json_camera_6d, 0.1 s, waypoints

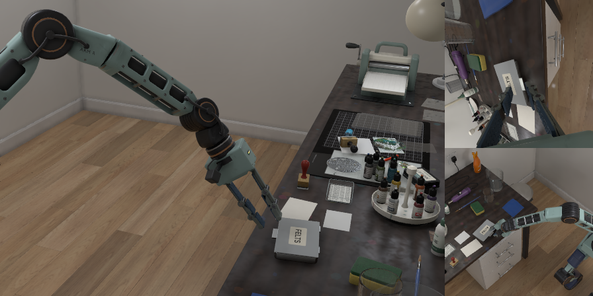R 101 154 1277, 54 80 24, -82 45 36, 34. Camera 721, 4 -91 -40
{"arm": {"position": [0.101, 0.154, 1.277], "rotation": [-0.179, 0.392, -0.902, -0.821, 0.446, 0.357], "gripper": 0.034}}

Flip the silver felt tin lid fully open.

{"arm": {"position": [0.109, 0.168, 1.282], "rotation": [-0.176, 0.378, -0.909, -0.822, 0.452, 0.347], "gripper": 0.034}}
